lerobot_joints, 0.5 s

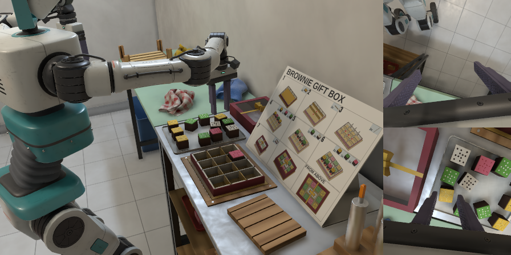R joints 84 29 -85 61 -95 90 139, 594 -235 70, 0 0 -100, -96 29 0, 48. L joints 104 70 -76 125 -70 108 -120, 330 291 237, 0 0 -100, 0 100 0, 128. Torso joints 335. Base. Camera -307 -999 620, 62 64 -47, 69 -72 -8
{"right_j1.pos": 84.3, "right_j2.pos": 29.4, "right_j3.pos": -85.0, "right_j4.pos": 61.2, "right_j5.pos": -95.2, "right_j6.pos": 89.7, "right_j7.pos": 138.8, "right_grip.pos": 37, "left_j1.pos": 103.7, "left_j2.pos": 69.6, "left_j3.pos": -76.2, "left_j4.pos": 125.4, "left_j5.pos": -69.8, "left_j6.pos": 108.4, "left_j7.pos": -120.3, "left_grip.pos": 100, "t1.pos": 335.1, "forward.pos": 0.0, "left.pos": 0.0, "turn_left.pos": 0.0}

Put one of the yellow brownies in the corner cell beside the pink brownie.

{"right_j1.pos": 84.4, "right_j2.pos": 28.6, "right_j3.pos": -85.1, "right_j4.pos": 60.3, "right_j5.pos": -95.4, "right_j6.pos": 89.5, "right_j7.pos": 138.6, "right_grip.pos": 36, "left_j1.pos": 103.7, "left_j2.pos": 69.7, "left_j3.pos": -76.2, "left_j4.pos": 125.4, "left_j5.pos": -69.8, "left_j6.pos": 108.4, "left_j7.pos": -120.4, "left_grip.pos": 100, "t1.pos": 335.1, "forward.pos": 0.0, "left.pos": 0.0, "turn_left.pos": 0.0}
